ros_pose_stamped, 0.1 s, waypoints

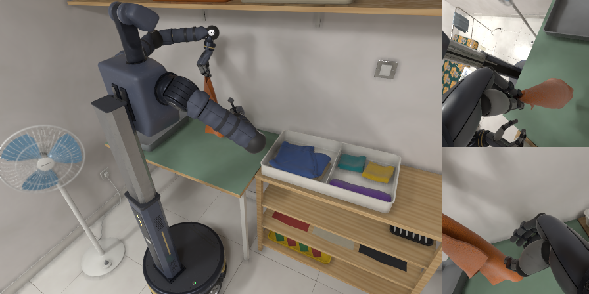R 519 -20 1077, 7 90 -42, 100 -8 0, 28, tips 15 25 124, 21 68 125, 4 68 125, -13 68 121, -27 70 109. L 532 133 1266, 20 -16 -97, 91 -33 24, 0, tips 17 -42 126, 25 -53 127, 3 -48 126, -13 -47 122, -28 -49 110. Base. Camera -480 -988 1880, 55 58 -60, 68 -73 -9
right_pose: {position: {x: 0.5186, y: -0.0200, z: 1.0774}, orientation: {x: -0.619, y: -0.573, z: -0.394, w: 0.365}}
right_gripper: {position: 0.0275}
right_thumb: {thumb_x: 0.0152, thumb_y: 0.0254, thumb_z: 0.1244}
right_index: {index_x: 0.0209, index_y: 0.0679, index_z: 0.1252}
right_middle: {middle_x: 0.0042, middle_y: 0.0680, middle_z: 0.1251}
right_ring: {ring_x: -0.0126, ring_y: 0.0683, ring_z: 0.1215}
right_little: {little_x: -0.0271, little_y: 0.0704, little_z: 0.1094}
left_pose: {position: {x: 0.5320, y: 0.1328, z: 1.2660}, orientation: {x: 0.815, y: 0.565, z: 0.035, w: 0.125}}
left_gripper: {position: 0.0000}
left_thumb: {thumb_x: 0.0166, thumb_y: -0.0418, thumb_z: 0.1259}
left_index: {index_x: 0.0248, index_y: -0.0531, index_z: 0.1266}
left_middle: {middle_x: 0.0029, middle_y: -0.0480, middle_z: 0.1261}
left_ring: {ring_x: -0.0127, ring_y: -0.0468, ring_z: 0.1220}
left_little: {little_x: -0.0277, little_y: -0.0486, little_z: 0.1096}
base: {forward: 0.0000, left: 0.0000, turn_left: 0.000}

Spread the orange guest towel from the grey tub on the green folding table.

right_pose: {position: {x: 0.5190, y: 0.0070, z: 1.0769}, orientation: {x: -0.613, y: -0.585, z: -0.385, w: 0.367}}
right_gripper: {position: 0.0273}
right_thumb: {thumb_x: 0.0151, thumb_y: 0.0256, thumb_z: 0.1244}
right_index: {index_x: 0.0209, index_y: 0.0678, index_z: 0.1252}
right_middle: {middle_x: 0.0041, middle_y: 0.0679, middle_z: 0.1251}
right_ring: {ring_x: -0.0126, ring_y: 0.0682, ring_z: 0.1215}
right_little: {little_x: -0.0271, little_y: 0.0702, little_z: 0.1094}
left_pose: {position: {x: 0.5320, y: 0.1330, z: 1.2660}, orientation: {x: 0.814, y: 0.566, z: 0.035, w: 0.127}}
left_gripper: {position: 0.0002}
left_thumb: {thumb_x: 0.0173, thumb_y: -0.0678, thumb_z: 0.1155}
left_index: {index_x: 0.0200, index_y: -0.0373, index_z: 0.1203}
left_middle: {middle_x: 0.0045, middle_y: -0.0414, middle_z: 0.1223}
left_ring: {ring_x: -0.0126, ring_y: -0.0477, ring_z: 0.1220}
left_little: {little_x: -0.0278, little_y: -0.0495, little_z: 0.1095}
base: {forward: 0.0002, left: 0.0000, turn_left: 0.001}
